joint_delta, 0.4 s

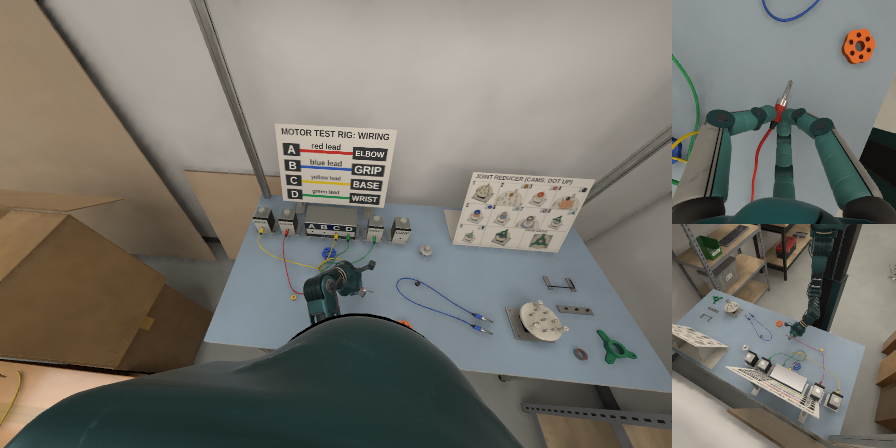R joints -30 -11 120 -39 -75 -162, 377 25 72, 13 -41 -90, -99 -5 -12, 4, tips 0 -20 150, 5 3 154, -5 3 154. Torso joints 706. Base. Camera 100 21 811, 57 17 -81, 29 -96 0

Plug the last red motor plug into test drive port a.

R488513395474531456530t500522488i464479465m538478464 B500500500
